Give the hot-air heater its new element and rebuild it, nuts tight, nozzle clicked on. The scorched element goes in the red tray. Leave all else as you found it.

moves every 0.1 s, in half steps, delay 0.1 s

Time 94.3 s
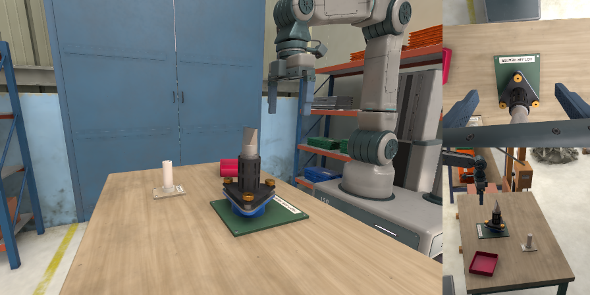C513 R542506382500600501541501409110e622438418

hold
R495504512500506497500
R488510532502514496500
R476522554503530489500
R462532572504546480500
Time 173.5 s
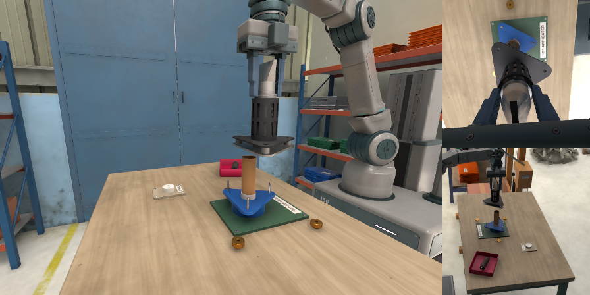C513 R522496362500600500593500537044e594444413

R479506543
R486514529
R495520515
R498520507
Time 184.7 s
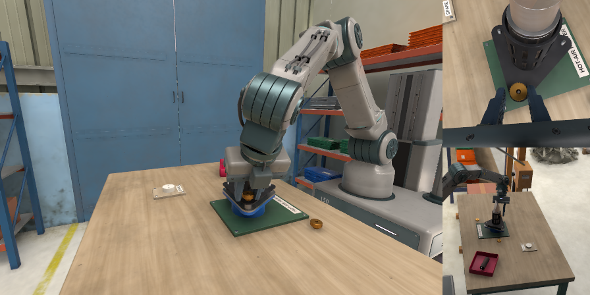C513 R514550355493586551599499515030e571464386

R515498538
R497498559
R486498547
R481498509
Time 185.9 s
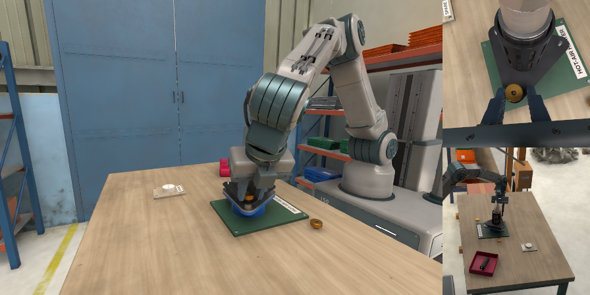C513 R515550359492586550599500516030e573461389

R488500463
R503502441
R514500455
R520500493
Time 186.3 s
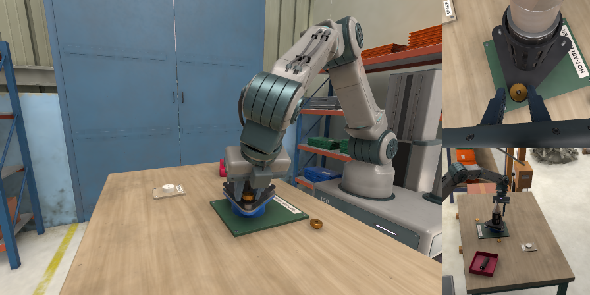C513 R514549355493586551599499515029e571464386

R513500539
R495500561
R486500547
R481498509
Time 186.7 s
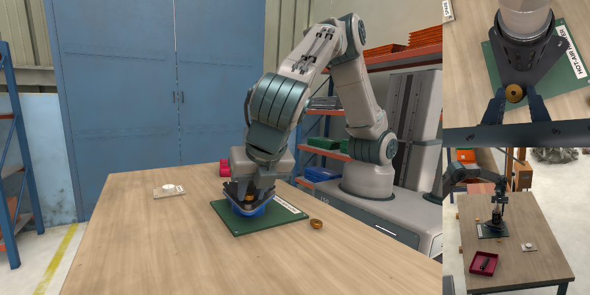C513 R515550359491586550599501516030e573461389

R487500461
R503502441
R514500455
R519500491
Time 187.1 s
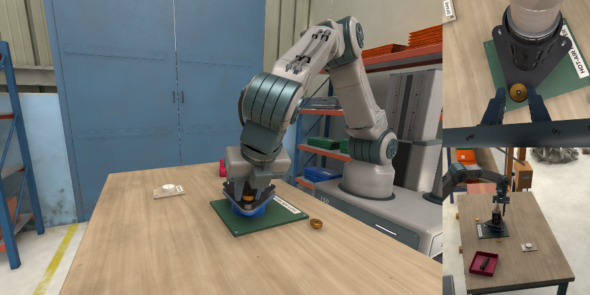C513 R514549355493586551599499515030e571464386

R512498537
R497500559
R485500546
R481500509
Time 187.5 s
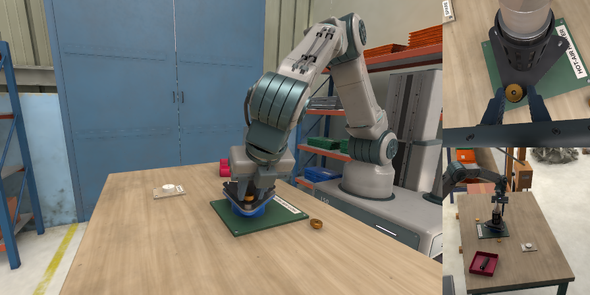C513 R515550360491586551599500516029e573461390

R488500465
R501502448
R512500462
R519500488
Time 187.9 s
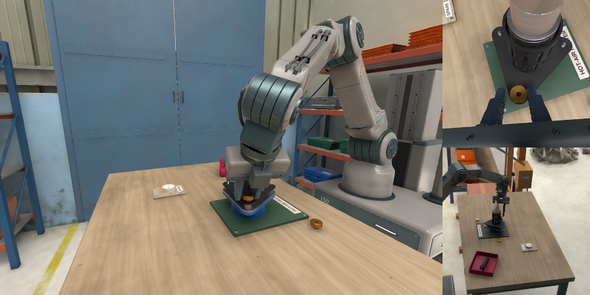C513 R514550356493585551599499515030e571464386

R513498529e509482525
R499498552
R486500547
R481500517
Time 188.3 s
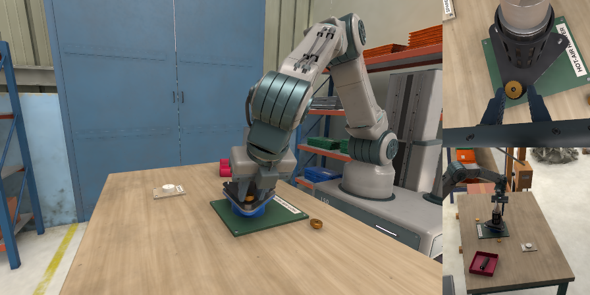C513 R515549357491586550599501517030e573461389

R486502472501502499500
R501502450
R515502451
R521500481
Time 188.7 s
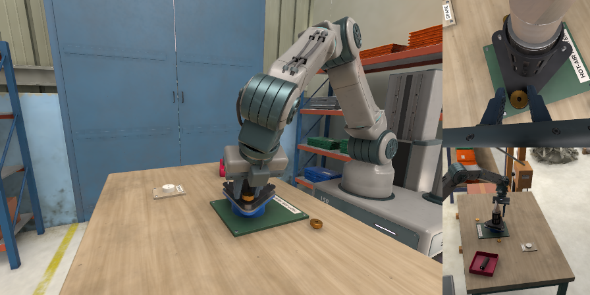C513 R514549357493586551599499515030e571464387

R514498528
R499498552
R486500542
R479500519
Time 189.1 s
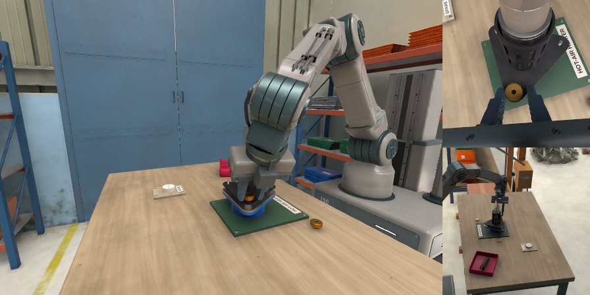C513 R515550358491586550599501517030e573461389

R484502488
R497502476
R506500473
R508502479499500501481
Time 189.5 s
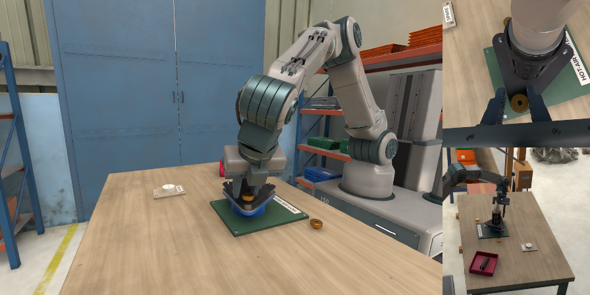C513 R513549360493585552599499515031e571463389

R508500491
hold
R500500497
R500500497499502501500
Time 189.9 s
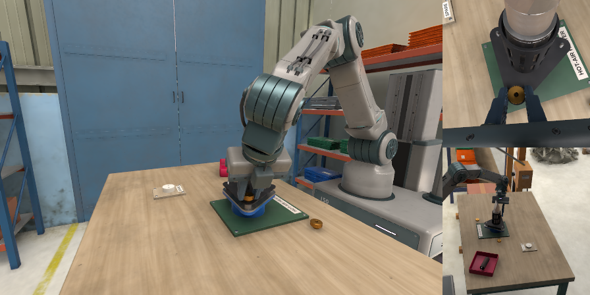C513 R515550357493585552599499515023e572463388

R500500497499516501500
R500500497499532501500
R500500497499540501500
R500500497499542501500
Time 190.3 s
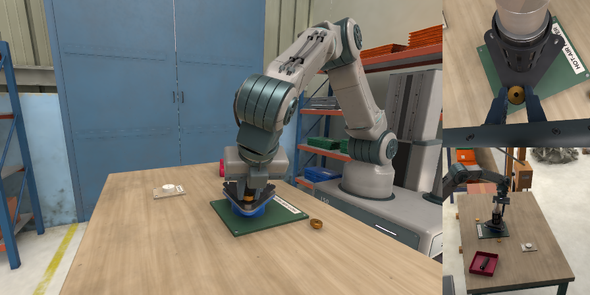C513 R515550358500585552600499502023e570464387

R500500497499544501500
R500500497499542501500
R500500500500528500500
hold
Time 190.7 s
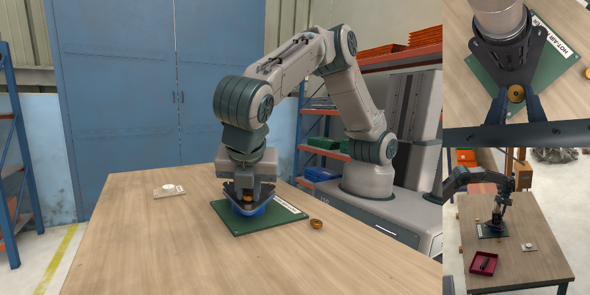C513 R515550357513586550597500475024e567468385

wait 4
R501500504
hold
hold
R501500504500516500500
R503500503500532500500
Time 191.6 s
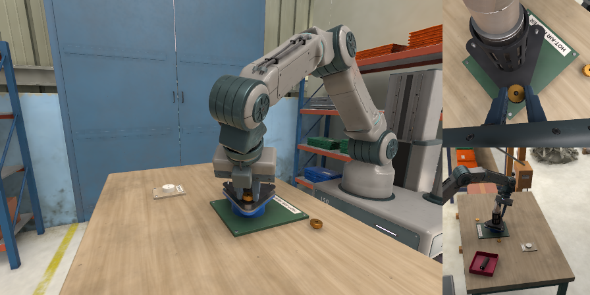C513 R515550357514586549596499473023e566469385

R501500501500538500500
R501500501500538500500
R500500500500538500500
R500500500500538500500
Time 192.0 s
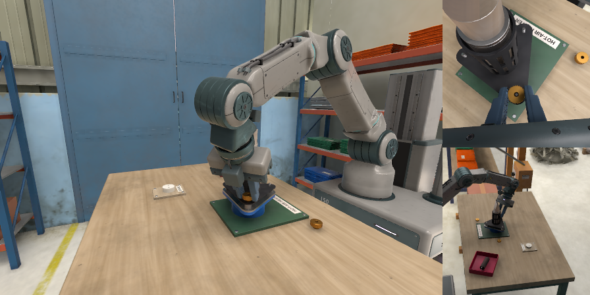C513 R515550357526586544587500451022e564471386

R500500500501538501500
R500500500500538500500
R500500500500540500500
R500500500500538500500
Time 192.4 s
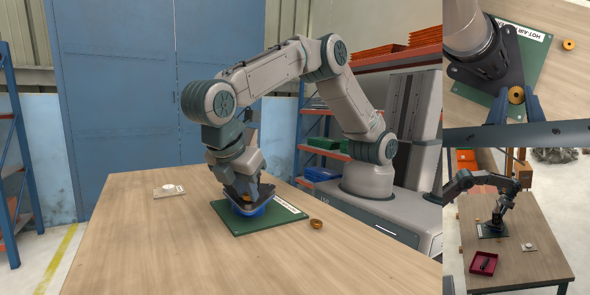C513 R516550357536586537572499431022e561473387

R499500501501526501500
R497500500501514501500
hold
hold
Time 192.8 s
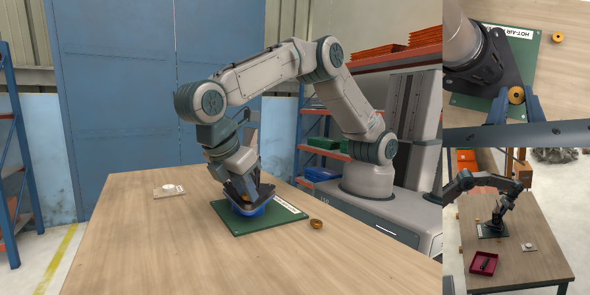C513 R516550357542586531560499420022e560473388

R500500500500500500500
hold
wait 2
R499500501500500500515
hold
